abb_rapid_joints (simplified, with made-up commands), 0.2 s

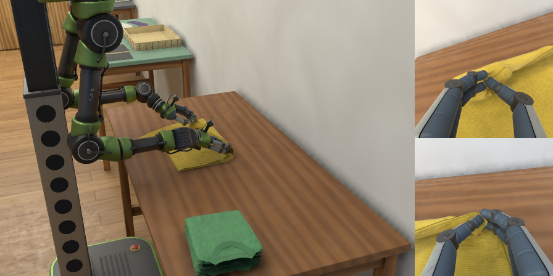R joints -8 -20 107 61 -38 40, 523 -118 44, 89 0 -45, -1 -100 0, 0, tips 0 -8 144, 12 3 146, -12 4 145. L joints -2 -29 121 45 -55 34, 460 147 70, 89 0 -45, -17 -93 -34, 0, tips 0 11 144, 12 -2 147, -12 -2 145. Torso joints 625. Base. Camera -49 -1675 876, 27 86 -43, 95 -31 -3
T_ROB_R: MoveAbsJ [-7.9,-20.2,107.1,60.6,-38.2,40.1], v10, fine, tool0;
T_ROB_R: g_MoveTo 0.0;
T_ROB_R: Set_thumb [0.0,-8.3,144.2];
T_ROB_R: Set_index [11.5,2.6,145.7];
T_ROB_R: Set_middle [-11.5,4.3,145.5];
T_ROB_L: MoveAbsJ [-2.3,-29.4,121.2,44.8,-54.6,34.0], v10, fine, tool0;
T_ROB_L: g_MoveTo 0.0;
T_ROB_L: Set_thumb [0.0,10.6,143.9];
T_ROB_L: Set_index [11.5,-2.0,146.7];
T_ROB_L: Set_middle [-11.5,-2.3,145.4];
Set_torso [624.5];
Set_base [0.0,0.0,0.0];

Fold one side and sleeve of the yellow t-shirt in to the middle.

T_ROB_R: MoveAbsJ [-8.0,-20.5,106.4,62.0,-37.4,38.0], v30, fine, tool0;
T_ROB_R: Set_thumb [0.0,21.4,124.4];
T_ROB_R: Set_index [11.5,-22.0,130.7];
T_ROB_R: Set_middle [-11.5,-19.5,131.5];
T_ROB_L: MoveAbsJ [-2.4,-30.2,119.2,46.5,-52.2,31.2], v60, fine, tool0;
T_ROB_L: Set_thumb [0.0,-20.6,123.9];
T_ROB_L: Set_index [11.5,24.9,129.7];
T_ROB_L: Set_middle [-11.5,21.2,130.7];
Set_base [0.1,0.2,0.0];
